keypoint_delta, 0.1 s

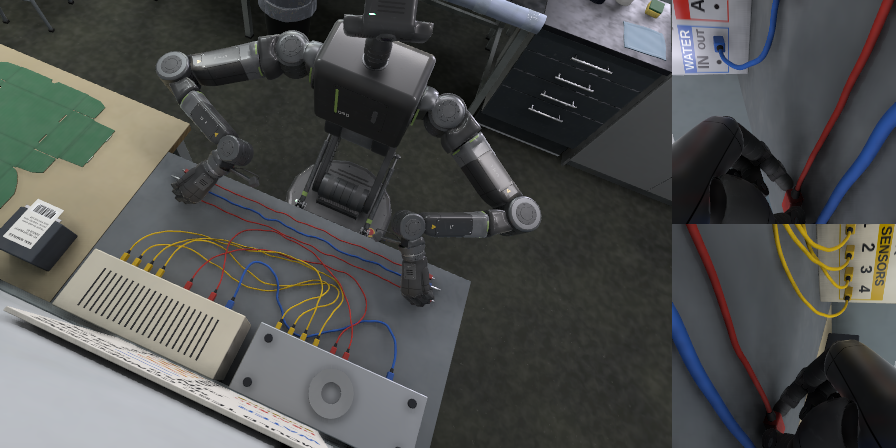R -325 937 505, -65 71 27, -38 0 -93, 4, tips 15 33 125, 16 60 126, 6 44 74, -10 40 66, -21 39 60. L 351 938 224, 65 71 -27, 38 0 93, 6, tips 15 -32 124, 15 -62 125, 6 -44 74, -10 -40 66, -21 -39 60. Base. Camera 951, 11 90 41, 99 -12 0

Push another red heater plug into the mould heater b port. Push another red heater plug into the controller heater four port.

R499501500499500496502500505t500503500i501495500m500500500r500500501l500500500 L501502499497499497501499505t500497500i500505500m500500501r500500500l500500500
